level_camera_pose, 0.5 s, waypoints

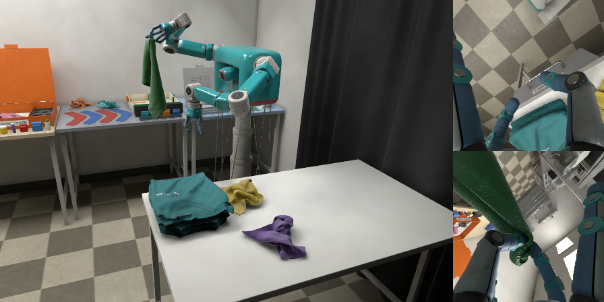R -404 146 1906, -79 42 -44, -36 -91 -21, 1, tips 0 -9 121, 85 0 117, 0 5 118, -75 0 122. L -155 587 1682, 0 100 1, 88 0 48, 40, tips 0 27 123, 95 0 110, 0 -26 123, -94 0 111. Base. Camera 1615, 1 39 92, 100 -3 0
R399536727421542456464409479001t500500500i500500500m500500500r500500500 L461647670500600501588500548040t500500500i500500500m500500500r500500500 B500500500

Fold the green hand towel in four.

R399537726421542455464409479000t500518487m500477481 Li502500498r496500497 B418500500
